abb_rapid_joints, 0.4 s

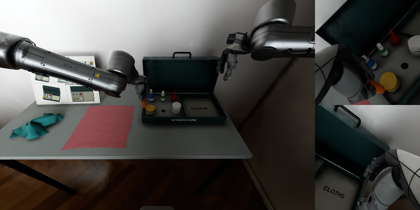R joints 102 84 -87 125 76 -70 72, 621 -297 278, 0 0 -100, 100 -9 0, 49, tips 13 18 134, 26 83 135, 7 83 135, -11 43 71. L joints 105 58 -102 128 57 -56 89, 604 71 160, -1 0 -100, -95 30 1, 14, tips 16 -32 134, 26 -61 135, 7 -63 135, -11 -47 60. Torso joints 668. Base. Head 0 42. Camera 139 -1 524, 74 0 -67, 0 -100 0
T_ROB_R: MoveAbsJ [102.4,84.4,-87.3,124.9,75.6,-69.8,72.4], vmax, fine, tool0;
T_ROB_R: g_MoveTo 48.5;
T_ROB_R: Set_thumb [13.3,18.3,134.0];
T_ROB_R: Set_index [25.7,83.1,135.4];
T_ROB_R: Set_middle [6.7,82.9,135.1];
T_ROB_R: Set_ring [-10.8,43.4,70.9];
T_ROB_L: MoveAbsJ [104.6,58.1,-102.4,127.7,57.0,-55.9,88.5], vmax, fine, tool0;
T_ROB_L: g_MoveTo 13.8;
T_ROB_L: Set_thumb [15.6,-32.2,133.8];
T_ROB_L: Set_index [26.1,-61.2,135.2];
T_ROB_L: Set_middle [6.8,-63.1,135.3];
T_ROB_L: Set_ring [-11.1,-46.9,60.2];
Set_torso [668.3];
Set_base [0.0,0.0,0.0];
Set_head [0.0,42.0];

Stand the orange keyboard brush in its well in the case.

T_ROB_R: MoveAbsJ [102.4,84.4,-87.3,124.9,75.6,-69.7,72.4], vmax, fine, tool0;
T_ROB_R: g_MoveTo 48.6;
T_ROB_R: Set_thumb [13.1,17.6,134.0];
T_ROB_R: Set_index [25.7,82.3,135.3];
T_ROB_R: Set_middle [6.7,82.1,135.1];
T_ROB_R: Set_ring [-10.8,44.0,70.5];
T_ROB_L: MoveAbsJ [106.7,39.9,-100.0,118.0,61.2,-69.2,107.9], vmax, fine, tool0;
T_ROB_L: g_MoveTo 0.3;
T_ROB_L: Set_thumb [12.5,-44.9,129.9];
T_ROB_L: Set_index [24.7,-55.5,133.3];
T_ROB_L: Set_middle [6.5,-56.8,132.8];
T_ROB_L: Set_ring [-11.1,-47.0,60.2];
Set_base [0.0,-0.1,0.0];
Set_head [0.0,41.8];
